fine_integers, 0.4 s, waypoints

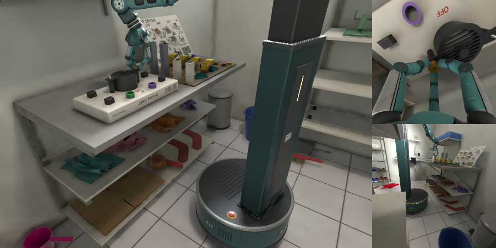R 386 366 928, 14 15 -98, 64 74 20, 21, tips 0 -19 151, 16 9 151, -17 10 152. Base. Camera -515 821 1199, 67 -54 -50, -64 -77 -2
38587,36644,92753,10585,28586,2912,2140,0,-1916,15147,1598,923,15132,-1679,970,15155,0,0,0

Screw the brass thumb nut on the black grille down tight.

38817,36755,92837,22154,19855,2084,645,0,-797,14635,46,22,14284,7,6,14222,6,0,-1
